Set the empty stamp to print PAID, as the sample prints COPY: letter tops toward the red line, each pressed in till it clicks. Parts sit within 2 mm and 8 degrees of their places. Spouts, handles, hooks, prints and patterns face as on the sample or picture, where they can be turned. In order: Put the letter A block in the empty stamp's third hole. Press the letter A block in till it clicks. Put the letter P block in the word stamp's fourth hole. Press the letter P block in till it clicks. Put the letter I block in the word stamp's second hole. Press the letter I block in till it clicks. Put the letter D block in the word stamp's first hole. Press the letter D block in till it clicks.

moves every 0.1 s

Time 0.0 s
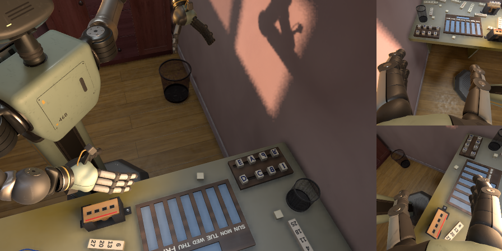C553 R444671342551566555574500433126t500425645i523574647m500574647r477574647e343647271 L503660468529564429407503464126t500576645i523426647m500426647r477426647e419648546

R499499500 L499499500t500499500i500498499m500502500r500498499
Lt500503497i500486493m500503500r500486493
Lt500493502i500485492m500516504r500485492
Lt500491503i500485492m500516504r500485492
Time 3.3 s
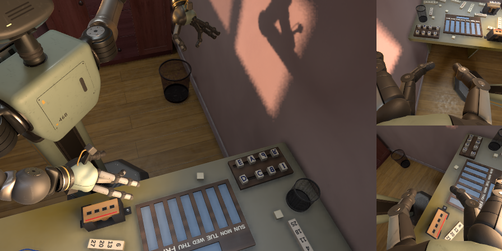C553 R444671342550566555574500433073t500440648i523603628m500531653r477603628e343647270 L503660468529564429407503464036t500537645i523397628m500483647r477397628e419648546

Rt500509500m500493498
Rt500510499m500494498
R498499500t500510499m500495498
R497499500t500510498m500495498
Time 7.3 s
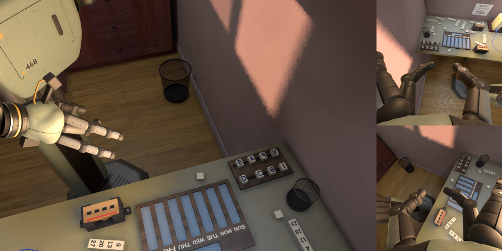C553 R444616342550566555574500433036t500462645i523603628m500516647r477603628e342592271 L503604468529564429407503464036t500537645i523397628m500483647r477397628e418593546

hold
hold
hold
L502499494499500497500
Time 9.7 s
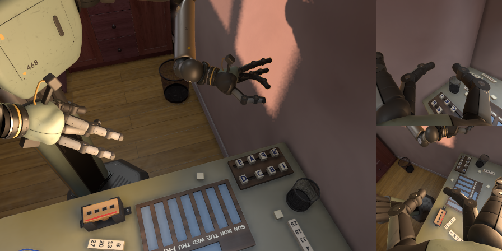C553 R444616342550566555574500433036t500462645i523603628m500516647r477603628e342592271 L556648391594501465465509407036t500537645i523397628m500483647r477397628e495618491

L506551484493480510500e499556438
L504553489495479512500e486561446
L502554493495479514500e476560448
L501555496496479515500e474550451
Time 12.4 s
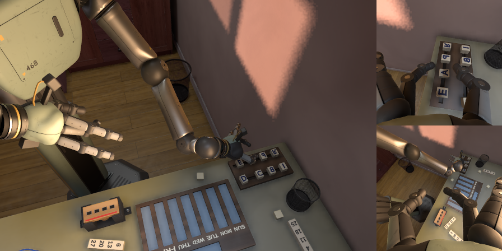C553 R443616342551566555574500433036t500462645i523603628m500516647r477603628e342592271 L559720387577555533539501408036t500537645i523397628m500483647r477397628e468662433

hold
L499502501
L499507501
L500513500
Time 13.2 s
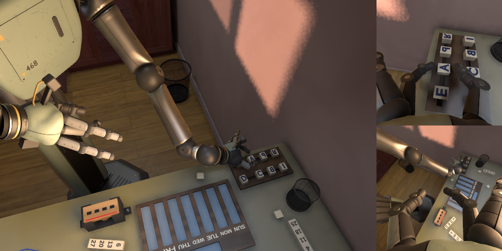C553 R443616342551566555574500433036t500462645i523603628m500516647r477603628e342592271 L560731385576556533538502408036t500537645i523397628m500483647r477397628e465661425

L499510502
L499507502
L500505502
L499502501
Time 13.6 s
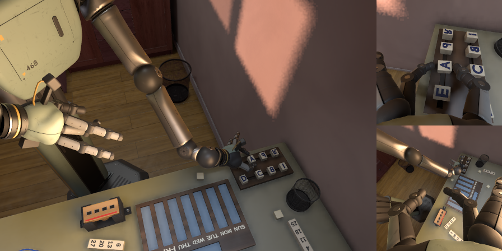C553 R443616342551566555574500433036t500462645i523603628m500516647r477603628e342592271 L560734385576556532538501408036t500537645i523397628m500483647r477397628e463661422

hold
L499499502
hold
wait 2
Lt500494500m500508500
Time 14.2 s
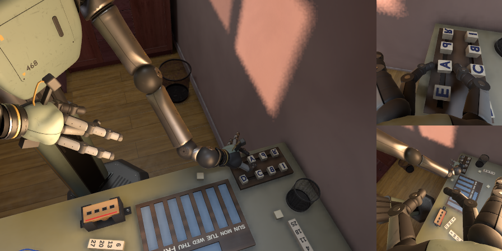C553 R443616342551566555574500433036t500462645i523603628m500516647r477603628e342592271 L560734385576556532538501408036t500537645i523397628m500484647r477397628e463661422

hold
Lm500507500
Lt500496500
Lt500494500m500506499
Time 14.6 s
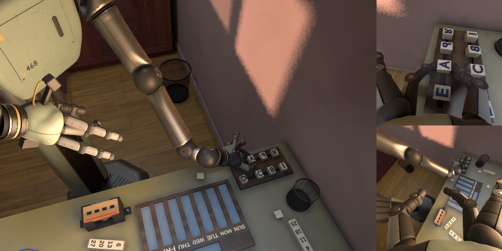C553 R443616342551566555574500433036t500462645i523603628m500516647r477603628e342592271 L560734385576556532538501408026t500533645i523397628m500489648r477397628e463661422

Lt500492499m500509498
Lt500491498m500511496
Lt500490498m500513495
Lt500490497m500514494
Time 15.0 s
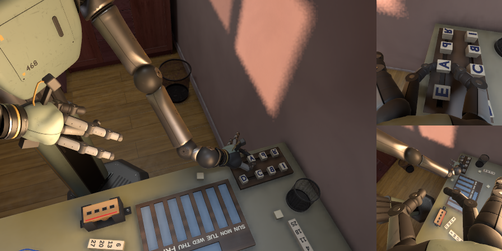C553 R443616342551566555574500433036t500462645i523603628m500516647r477603628e342592271 L560734385576556532538501408024t500532645i523397628m500489648r477397628e463661422

hold
hold
L499493501
L499485501e505501510
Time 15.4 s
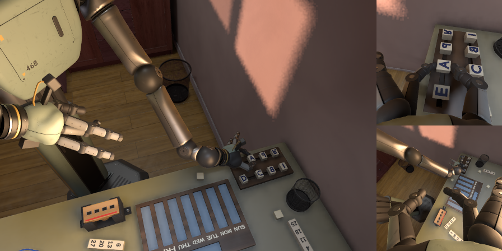C553 R443616342551566555574500433036t500462645i523603628m500516647r477603628e342592271 L560733385576556532538502408024t500531645i523397628m500489648r477397628e464661423

L499473501e509503520
L498464501500503499500e512504526
L493464499500508500500e511506535
L487469498500513500500e510506541
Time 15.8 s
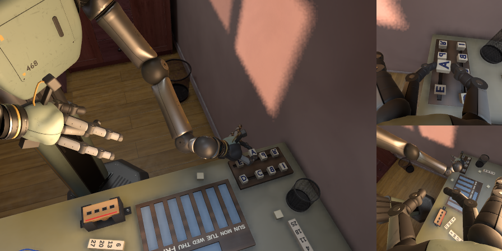C553 R443616342550566555574500433036t500462645i523603628m500516647r477603628e342592271 L558719384579556526530501405024t500531645i523397628m500489648r477397628e468663435

L482475496500517500500
L480480495500518500500
L477484493500518500500
L476487492500518499500
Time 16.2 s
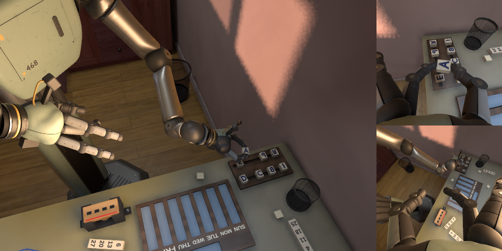C553 R443616342551566555574500433036t500462645i523603628m500516647r477603628e342592271 L550711381582556507507501400024t500531645i523397628m500489648r477397628e470665453

L475490492500518500500
L476492492500518500500e495503532
L475494492500518500500e494502531
L475495492500518500500e491502529
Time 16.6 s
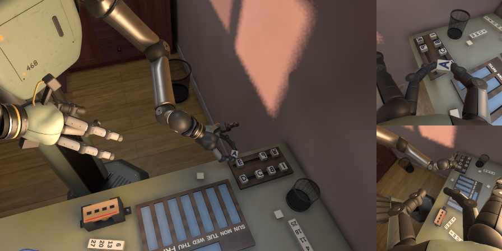C553 R443616342551566555574500433036t500462645i523603628m500516647r477603628e342592271 L538708376581556482477502403024t500531645i523397628m500489648r477397628e468667468

L475496492499518500500e489502528
L474497491499518500500e490501527
L474498491499518500500
L475498491500518500500
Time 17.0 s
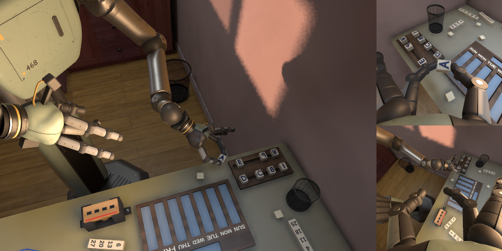C553 R443616342550566555574500433036t500462645i523603628m500516647r477603628e342592271 L526706372573556461452502412024t500531645i523397628m500489648r477397628e464667479

L475499491500518500500
L475499491499518500500
L475499491499518500500e501492517
L475499491500518500500e505491515
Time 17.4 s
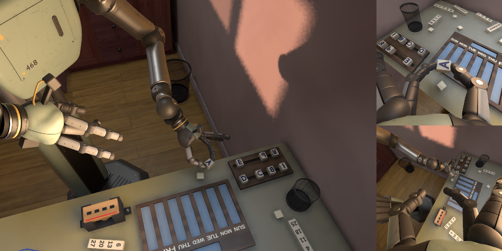C553 R443616342551566555574500433036t500462645i523603628m500516647r477603628e342592271 L515706367560556443430502428024t500531645i523397628m500489648r477397628e462665488

L475499491500518500500e505492512
L475499490500518500500e505492509
L475499490500519500500e507491507
L475499490499518500500e508492505
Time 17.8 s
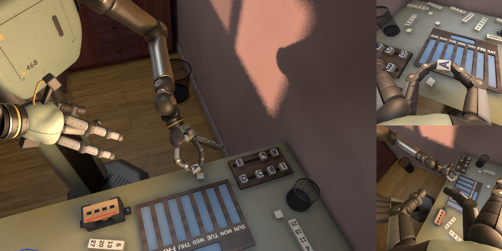C553 R444616342551566555574500433036t500462645i523603628m500516647r477603628e342592271 L504706362543556429414502450024t500531645i523397628m500489648r477397628e465662492

L475500491500518500500
L475499490500518500500
L476498490500518501500
L475500490500518501500
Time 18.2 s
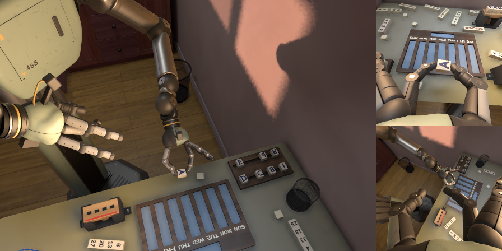C553 R443616342551566555574500433036t500462645i523603628m500516647r477603628e342592271 L493706357522556420403502474024t500531645i523397628m500489648r477397628e468659492

L475499489500518500500
L474499489500519500500
L476499490500518500500
L475499489499518500500
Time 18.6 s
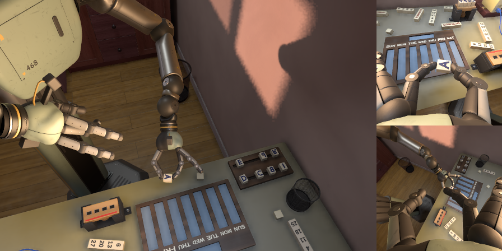C553 R444616342551566555574500433036t500462645i523603628m500516647r477603628e342592271 L481706352500556417400502501024t500531645i523397628m500489648r477397628e472658489

L475499489499518500500
L475499489500518500500
L475499489500518500500e514494478
L475499489500518500500
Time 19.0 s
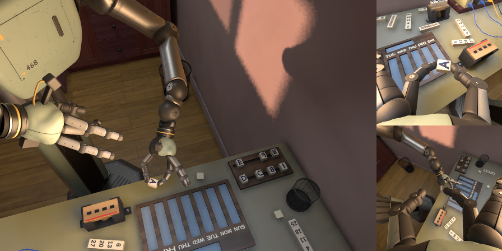C553 R443616342551566555574500433036t500462645i523603628m500516647r477603628e342592271 L470706347478556420404502528024t500531645i523397628m500489648r477397628e476656481

L475499489500518500500
L475499489500518500500
L475499489500519500500
L474499489500519500500
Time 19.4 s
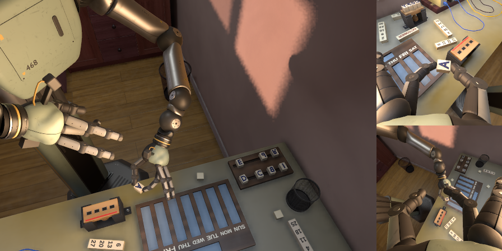C553 R443616342550566555574500433036t500462645i523603628m500516647r477603628e342592271 L460706343459556427414502550024t500531645i523397628m500489648r477397628e481655470

L474499488500518500500
L475500489500517500500
L475499489500518500500
L474499488500518500500
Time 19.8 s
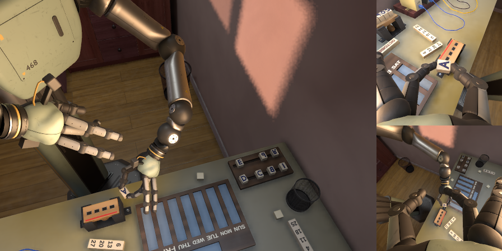C553 R443616342551566555574500433036t500462645i523603628m500516647r477603628e342592271 L449706338441555441430502572024t500531645i523397628m500489648r477397628e483653454

L474500488500518500500
L476500490500517500500
L486499494500510499500
L495499499
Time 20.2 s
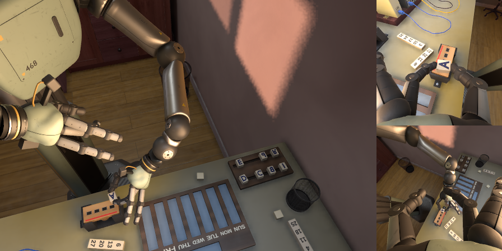C553 R443616342551566555574500433036t500462645i523603628m500516647r477603628e342592271 L440707334430556456448502586024t500531645i523397628m500489648r477397628e483649439

L499499503500500500500
hold
L498499501500501500500
L487501494500508500500
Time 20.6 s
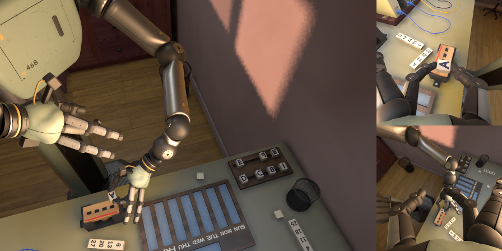C553 R444616342550566555574500433036t500462645i523603628m500516647r477603628e342592271 L439707334429556457450502586024t500531645i523397628m500489648r477397628e483649438

L476502488500515500500
L471502486500515500500
L473503488500511499500
L478505493
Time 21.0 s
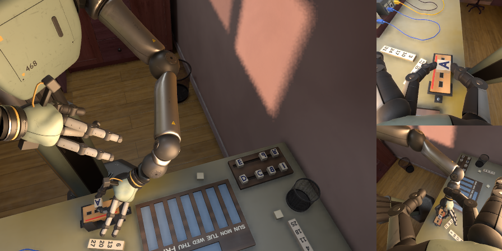C553 R443616341551566555574500433036t500462645i523603628m500516647r477603628e342592271 L427708328422556472468502595024t500531645i523397628m500489648r477397628e479644421

L484505497
L491504500500500500500
L497502500
L499501500
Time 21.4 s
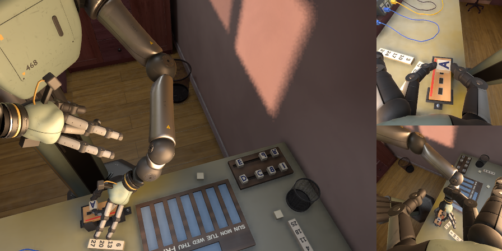C553 R444616342550566555574500433036t500462645i523603628m500516647r477603628e342592271 L424710327422556472468502595024t500531645i523397628m500489648r477397628e476645418

hold
hold
L499499502
hold
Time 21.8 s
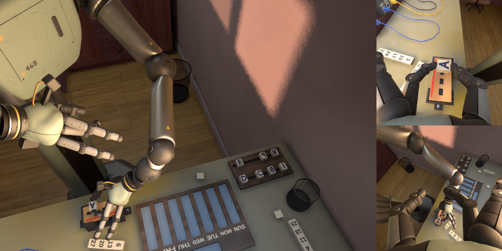C553 R443616342551566555574500433036t500462645i523603628m500516647r477603628e342592271 L424711327422556472468502595024t500531645i523397628m500489648r477397628e476646418

hold
hold
hold
L500502502498499501500
L499506503497498501500
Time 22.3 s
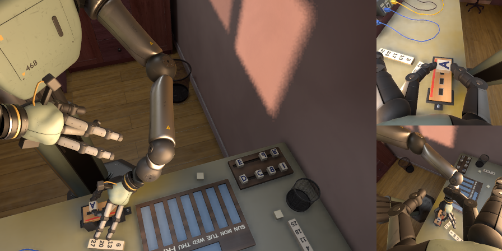C553 R443616342551566555574500433036t500462645i523603628m500516647r477603628e342592271 L424711327422555471467503594024t500531645i523397628m500489648r477397628e476646419

L499510504497497501500
L499512503497497500500
L500510502498498500500
L500507502
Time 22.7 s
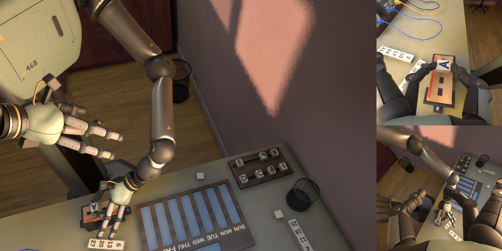C553 R443616342551566555574500433036t500462645i523603628m500516647r477603628e342592271 L424716328423553466464506593024t500531645i523397628m500489648r477397628e475650422

L499505501
L499504501
L499504501
L500504502
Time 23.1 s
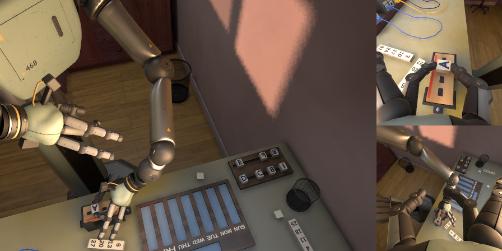C553 R443616342551566555574500433036t500462645i523603628m500516647r477603628e342592271 L424718327423553466464506593024t500531645i523397628m500489648r477397628e474650421

hold
hold
Lt500511500m500494500
Lt500517499m500492500
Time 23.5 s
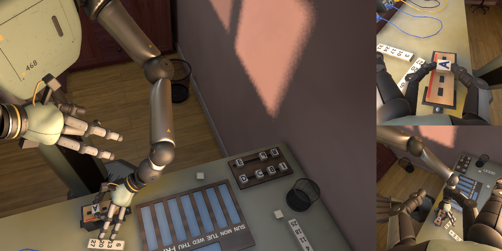C553 R443616342551566555574500433036t500462645i523603628m500516647r477603628e342592271 L424718327422553466464506593026t500532645i523397628m500489648r477397628e474650421

Lt500520499
Lt500508500m500496500
L499499501t500497501m500500499
Lt500493501m500502499
